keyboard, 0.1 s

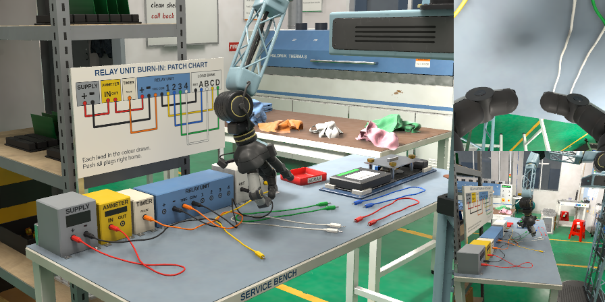R 110 471 1556, 35 94 4, 34 -17 93, 22, tips 0 -24 158, 30 124 157, 0 22 160, -30 122 159. Base. Camera 571, 0 21 98, 100 1 0

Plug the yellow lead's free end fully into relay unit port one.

> a6 f2 s19 e7
